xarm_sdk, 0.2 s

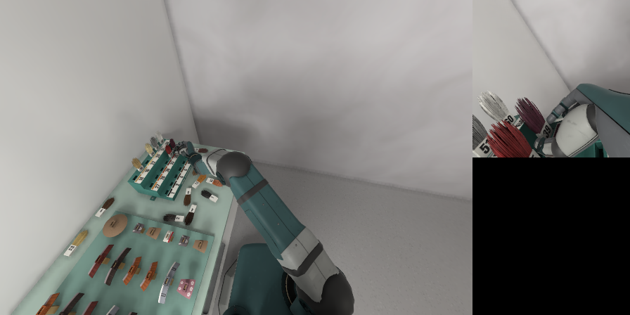R 526 656 79, 0 97 -24, 100 0 0, 17, tips 15 25 124, 15 69 125, 7 45 62. Base. Head 13 50. Camera 15 191 715, 63 15 -77, 23 -97 0
arm.set_servo_cartesian([525.6, 655.6, 79.0, -179.7, -76.0, 89.6])
arm.set_gripper_position(152)
arm.move_thumb(15.2, 24.9, 124.0)
arm.move_index(15.1, 69.1, 125.1)
arm.move_middle(6.7, 45.1, 62.5)
base.move(0.0, 0.0, 0.0)
head.move(13.3, 50.0)

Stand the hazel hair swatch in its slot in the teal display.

arm.set_servo_cartesian([525.3, 655.2, 79.5, -179.7, -76.0, 89.6])
arm.set_gripper_position(158)
arm.move_thumb(15.2, 24.2, 124.0)
arm.move_index(15.1, 69.7, 125.1)
arm.move_middle(6.8, 44.5, 68.8)
base.move(0.2, 0.0, 0.0)
